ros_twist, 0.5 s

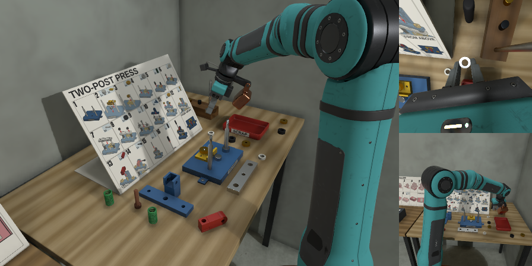R 433 -558 72, 34 0 -94, 0 -100 0, 24. Camera 245 383 530, 20 -84 -51, -97 -24 1

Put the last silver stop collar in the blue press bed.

twist: {linear: {x: -0.005, y: 0.021, z: 0.012}, angular: {x: 0.00, y: 0.00, z: 0.00}}
gripper: {position: 0.001}
